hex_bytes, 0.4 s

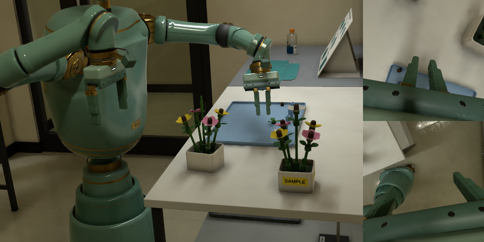R -202 374 1185, 0 100 0, -42 0 -91, 110. L 218 523 1542, -4 88 -47, -98 6 18, 20. Base. Camera 1457, -3 33 94, 100 8 0

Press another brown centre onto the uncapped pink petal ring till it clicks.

80080080080080080000053959B9C775E85D811D0A800800800
